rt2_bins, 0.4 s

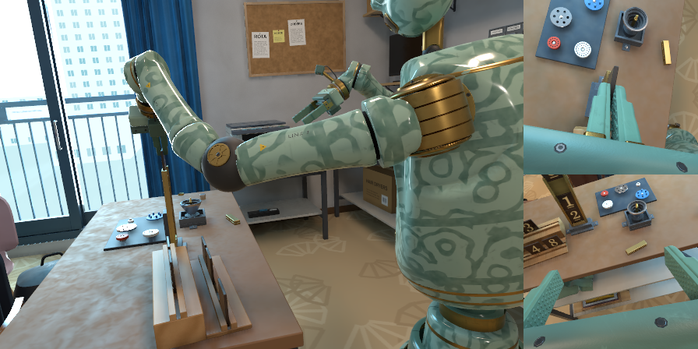R 451 -179 315, 67 50 -54, 59 -81 -1, 110. L 682 170 280, 37 -43 -82, -76 -64 0, 4. Base. Camera 53 816 394, 47 -86 -22, -88 -47 -7

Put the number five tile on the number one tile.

0 128 128 128 128 128 128 0 128 128 120 128 128 128 255 128 128 128
